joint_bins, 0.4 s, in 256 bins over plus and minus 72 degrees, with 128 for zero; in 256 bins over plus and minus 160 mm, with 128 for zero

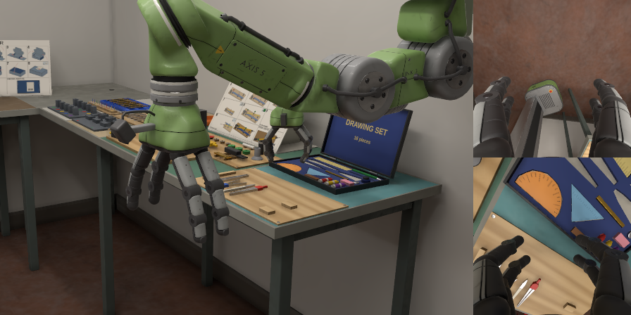R joints 19 -4 43 63 127 131 -77, 474 -357 64, -5 -7 -100, -99 -14 6, 82, tips 19 -52 147, 18 45 146, -18 44 145, -18 -46 146. L joints 54 -18 87 46 113 155 -143, 320 531 217, 0 0 -100, 92 -38 0, 126, tips 18 74 147, 18 -74 147, -18 -74 147, -18 74 147. Torso joints 776. Base. Camera -54 1159 495, 40 -88 -26, -91 -42 3

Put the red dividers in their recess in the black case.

115 129 119 135 133 127 170 106 128 137 122 128 118 118 128 122 120 128 139 117 128 128 128 128 128 128 128 255 128 128 128 128 128 128 128 128 128 128 128 128 128 128 128 128
